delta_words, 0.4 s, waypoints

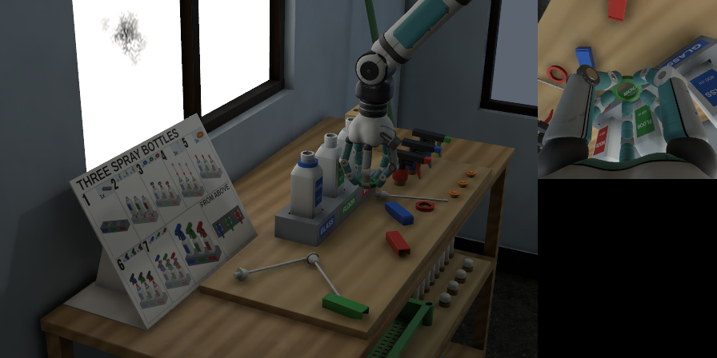R 220 751 1743, -1 100 1, -85 -1 53, 37, tips 0 -26 147, 25 -8 146, 16 22 147, -16 22 147, -26 -8 147. Base. Camera 882, 0 40 92, 100 -1 0

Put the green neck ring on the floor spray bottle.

R left 44 up 102 away 43 cw 1 close 15t500509496i490504495m492490494r508490494l512504495 B500500500
